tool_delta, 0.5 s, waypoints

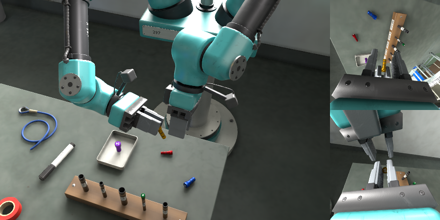R -21 591 469, 89 17 -42, -33 -38 -86, 13. L 36 586 457, -16 91 -38, -32 -41 -85, 34. Camera 788, 0 75 66, 100 0 0

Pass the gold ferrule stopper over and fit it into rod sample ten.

R470536521496468522487 L561477431500500500500
